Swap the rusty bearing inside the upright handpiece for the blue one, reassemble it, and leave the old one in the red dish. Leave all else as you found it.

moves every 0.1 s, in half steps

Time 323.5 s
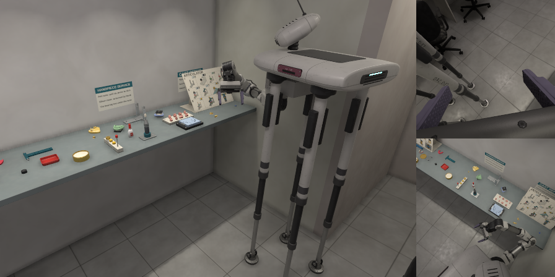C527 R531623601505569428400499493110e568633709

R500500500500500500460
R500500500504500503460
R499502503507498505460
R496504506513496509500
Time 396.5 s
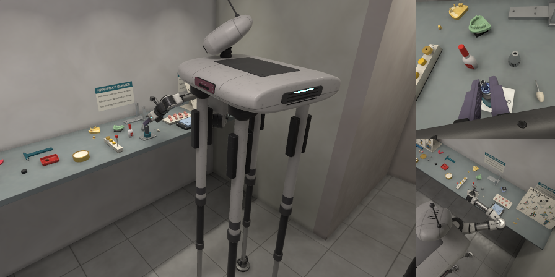C527 R405663624432566531541500591014e522619654

R499506498
hold
hold
R501500502499500498500
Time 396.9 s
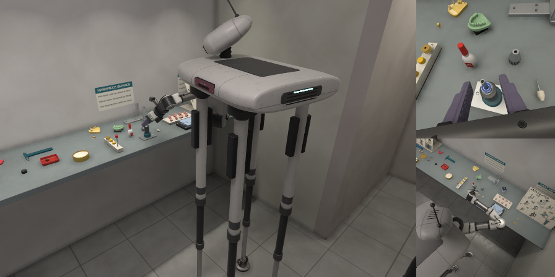C527 R405663624433568530541500591042e522618654

R504486498
R509470496
R513456496496502497500
R514450497492506493500
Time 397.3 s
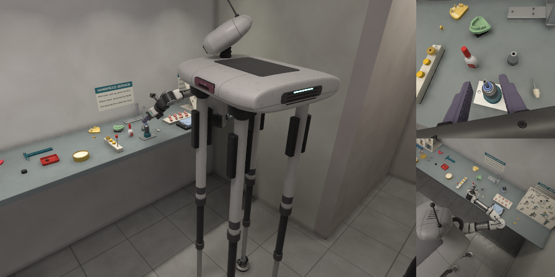C527 R407656623435570530542501591042e523614654

R509456505486510485500
R502468513480512481500
R494482523476516478500
R486494531476516478500
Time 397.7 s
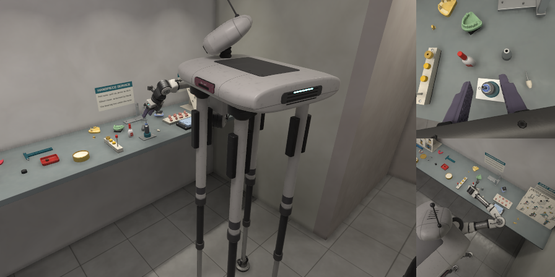C527 R407650627448582524552508585042e521607653

R481508538477516476500
R477518543477518476500
R474528546480520477500e448500503
R473536549481520476500e445504502
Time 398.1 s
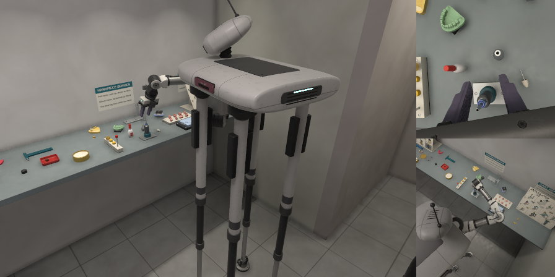C527 R402654636466593516564511576042e511607653

R475542548481520476500e440510501
R476546545481520476500e437516500
R477548540483520475500e437516498
R483546533485520474500
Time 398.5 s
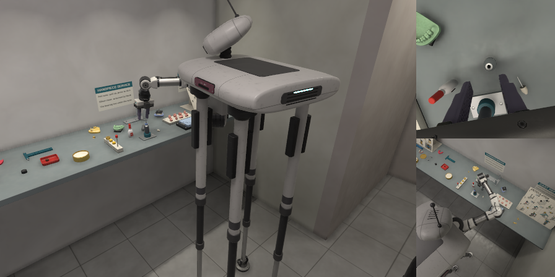C527 R397664645485599506576507564042e498610653

R489542523488518477500
R494534514490514480500
R499524507493510486500
R501514502496508491500
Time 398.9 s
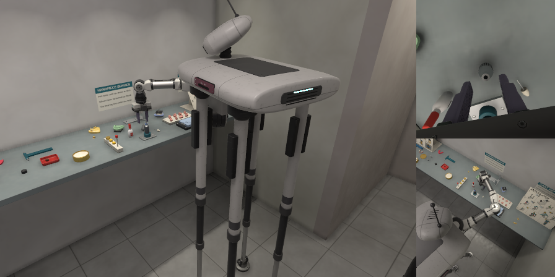C527 R396671648499600500583501556042e488613652

hold
R500502500
hold
hold
R499516498
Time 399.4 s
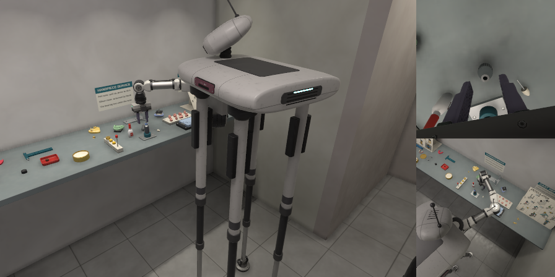C527 R396671648499600500583500555042e487613652

R497534499
R497550499499500498500e494516501
R500552500e496518502
R500544500
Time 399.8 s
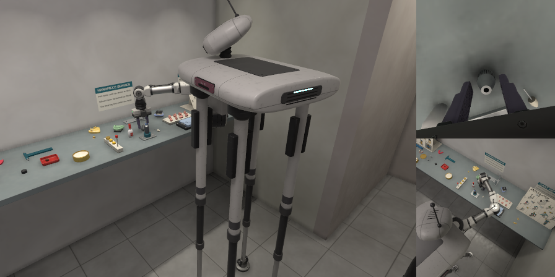C527 R396681647500600500583500555042e487617652

R500532500
R500518500
hold
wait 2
R501498502500500500460
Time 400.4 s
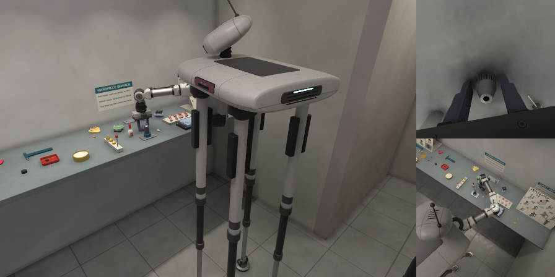C527 R396684647500600500583500555042e487620653

R501496502500500500460
R501496502500500500460
hold
hold
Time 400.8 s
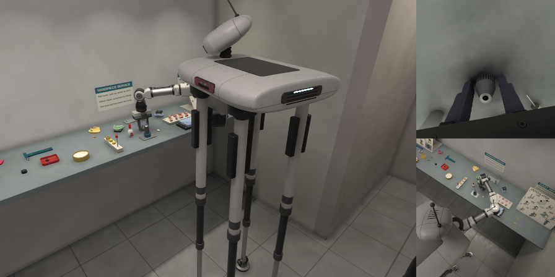C527 R396684648500600500583500555031e487619653

R500500500500500500469
hold
R500498500
R500486500500498500500
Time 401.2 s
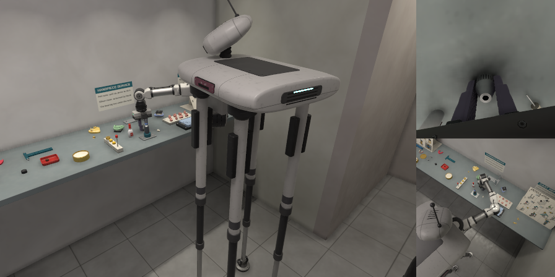C527 R396684648500600500583500555026e487619653

R499470498500494500500
R504450494500482500500
R506432486500470500500e507464496
R513420471500464500500e513454496
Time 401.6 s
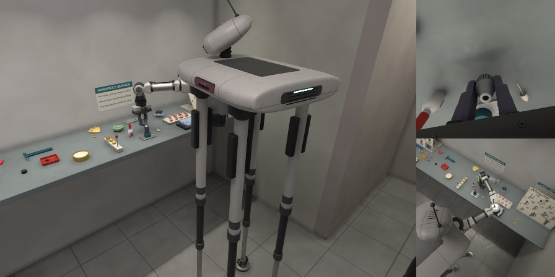C527 R397672646500600500574500568026e488615652

R517416458500460500500e511456495
R524420448500458500500e513462496
R527426442500456500500e513468496
R528434435500452500500e513472496
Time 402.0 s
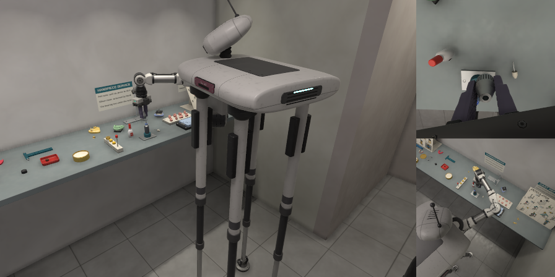C527 R402655634500600501549500587026e491606651

R529446432499448498500e512478496
R524472444497448499500e506492499
R517498463497452499500
R510516479499468498500
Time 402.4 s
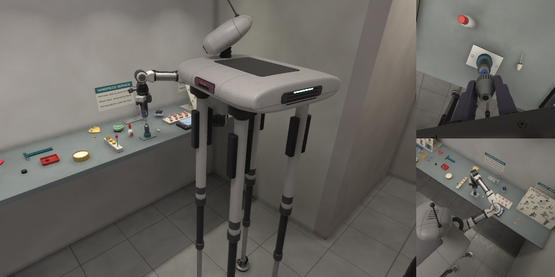C527 R407651624500600500515500599026e493605651

R503522492500484500500
R501514497500494500500
R500506500
hold
hold
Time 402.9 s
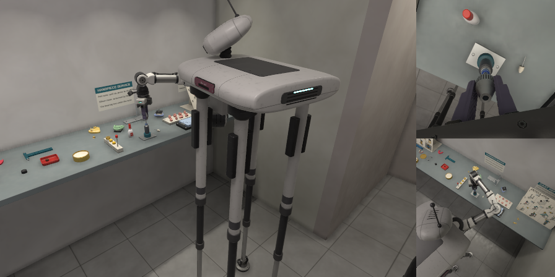C527 R407653623500600500511500599026e492607652

R501512502
R501526502
R500536500e502514504
R499536498e502514504
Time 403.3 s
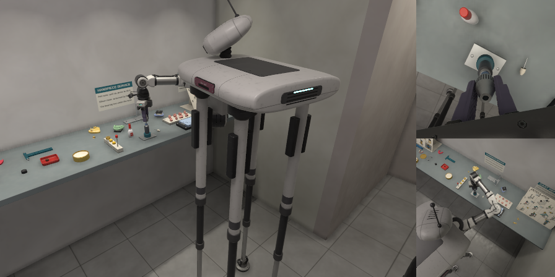C527 R407658623500600500511500599026e493609652

R500532500e504510503
R500524500e504510503
R500518500
R500516500500508500500
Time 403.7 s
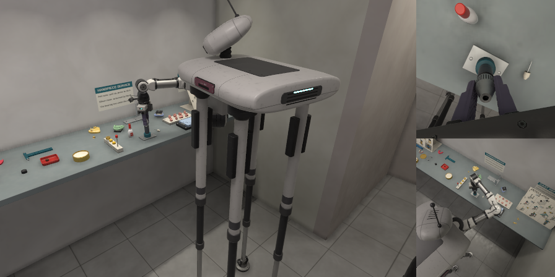C527 R407664623500600500511500599026e493611653

R500510500500546500500
R500504500500586500500e504486498
R500506500500608500500
R500506500500614500500e504476496
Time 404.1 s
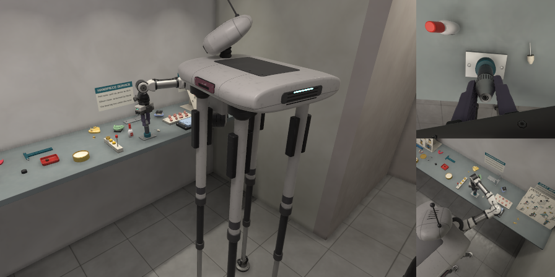C527 R407664623500600500558500581026e493609652

R500506500502614499500
R500506500502614499500e501472493
R500506500502614499500
R500506500501614497500e500470491
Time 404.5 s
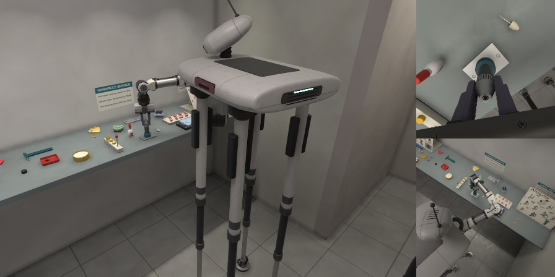C527 R407664623500600500599500513026e494604651

R500506500501614497500
R502506499501616497500
R502506499501616497500e500498500
R502506499501614497500
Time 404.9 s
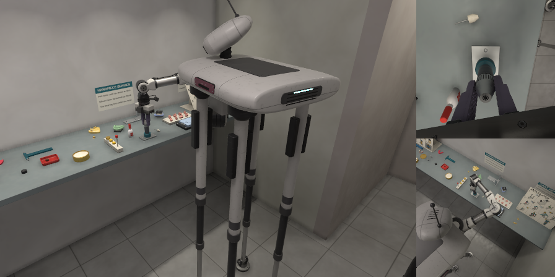C527 R407664623499600500577501436026e494600650

R502506499501614497500
R502506499499614498500e498504501
R502506499499614498500
R502506499499614498500
